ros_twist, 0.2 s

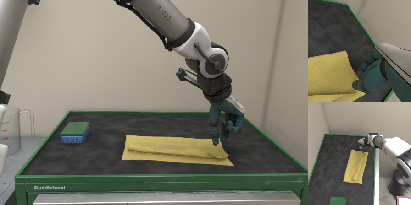R 643 -542 53, -4 6 -100, 54 -84 -8, 4, tips 15 33 125, 16 61 125, 6 43 74, -10 40 66. Camera 47 -321 324, 96 -7 -28, -6 -100 3

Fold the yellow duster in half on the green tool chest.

twist: {linear: {x: 0.011, y: 0.008, z: -0.017}, angular: {x: -0.03, y: -0.03, z: -0.73}}
gripper: {position: 0.004}
thumb: {thumb_x: 0.000, thumb_y: 0.000, thumb_z: 0.000}
index: {index_x: 0.000, index_y: 0.000, index_z: 0.000}
middle: {middle_x: 0.000, middle_y: 0.000, middle_z: 0.000}
ring: {ring_x: 0.000, ring_y: 0.000, ring_z: 0.000}
